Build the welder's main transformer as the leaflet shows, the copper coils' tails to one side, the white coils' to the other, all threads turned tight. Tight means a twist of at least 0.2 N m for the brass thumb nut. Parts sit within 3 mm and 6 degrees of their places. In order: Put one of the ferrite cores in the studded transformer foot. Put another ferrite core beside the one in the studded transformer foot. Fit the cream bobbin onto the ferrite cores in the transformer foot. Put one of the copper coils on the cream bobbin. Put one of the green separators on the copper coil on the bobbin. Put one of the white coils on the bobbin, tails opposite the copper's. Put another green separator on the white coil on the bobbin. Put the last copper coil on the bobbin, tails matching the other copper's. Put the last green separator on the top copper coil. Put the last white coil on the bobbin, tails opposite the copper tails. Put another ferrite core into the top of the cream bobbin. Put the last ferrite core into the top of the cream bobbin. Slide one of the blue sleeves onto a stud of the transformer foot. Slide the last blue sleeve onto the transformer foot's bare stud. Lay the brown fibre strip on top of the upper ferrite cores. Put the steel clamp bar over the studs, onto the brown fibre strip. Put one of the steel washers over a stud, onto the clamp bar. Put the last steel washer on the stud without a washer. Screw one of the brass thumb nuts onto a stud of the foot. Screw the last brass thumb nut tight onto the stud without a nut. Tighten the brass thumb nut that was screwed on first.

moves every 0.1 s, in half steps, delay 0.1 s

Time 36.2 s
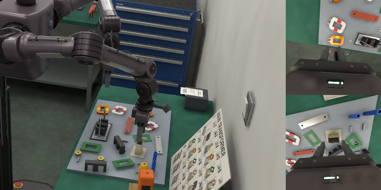C527 R523721589500600501480500402056e468617550 L482709673500600499499499400028e460616739

R497500496
hold
hold
hold
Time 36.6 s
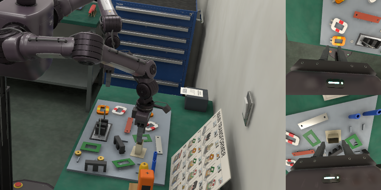C527 R523722589500600501480500402056e468617550 L483709674500600500499500400028e459616739

hold
R498496498
hold
hold
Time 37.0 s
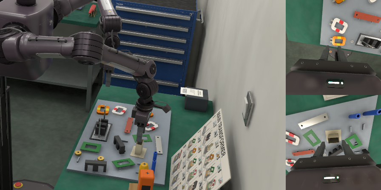C527 R523721589500600501480500402056e468617550 L483709674500600500499500400028e459616739

hold
R496514499
R496528499498502498500
R498532498
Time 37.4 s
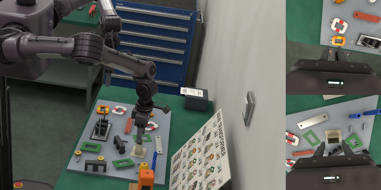C527 R523725589500600500479500402056e469619550 L483709674500600500499500400028e459616739

R500528498500500500500
R498526498
R498522498e504528501
R496512499
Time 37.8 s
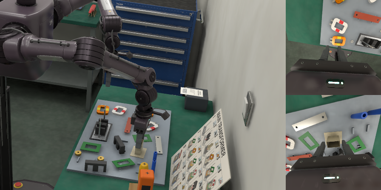C527 R523730589500600500480500402056e470622551 L483709674500600500499500400028e459616739

hold
R498498498
hold
hold
hold
R498500498
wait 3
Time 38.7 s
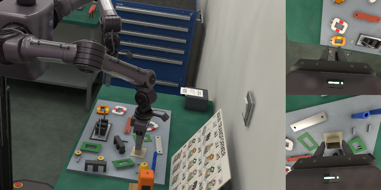C527 R523731589500600500479500402056e470625550 L483709674500600500499500400028e459616739

R498498498500500500482
hold
hold
hold
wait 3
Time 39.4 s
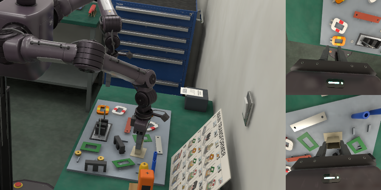C527 R523731589500600500479500402044e470625551 L483709674500600500499500400028e459616739

hold
R498484498500500500492
R498460498
R492434503500494500500
R481416511500482500500
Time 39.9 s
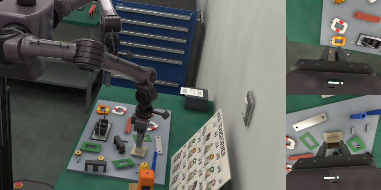C527 R523727589500600500479499402044e469622550 L483709674500600500499500400028e459616739

R465420523500462500500
R447438536500442500500
R434458546500428500500
R429474553500420502500 L498500498
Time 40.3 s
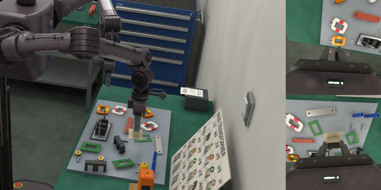C527 R516711594500600500508499400044e466611547 L483709674500600500499500400028e459616739

R427482555500416502500e493464521
R427484555500416500500
R425484553500416500500
R425484555502414502500
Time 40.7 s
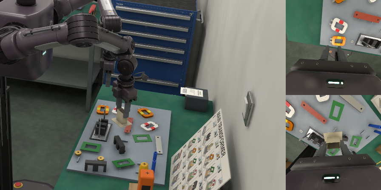C527 R501706606500600499566499425044e463602551 L483709674500600500499500400028e459616739

R431488551502422502500
R440498543500434502500
R456516531500450500500
R472542518500470500500e514514528
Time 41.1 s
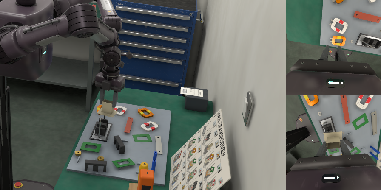C527 R486704618500600500597500475044e462597557 L483709674500600500499500400028e460616739

R487558506500486500500e520526523
R496556501502496500500e518532515
R498540498
R498518498
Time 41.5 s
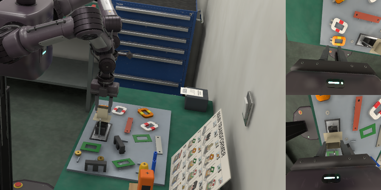C527 R482716620500600500599500489044e466602562 L483709674500600500499500400028e460616739

R496502499
hold
hold
R500504498
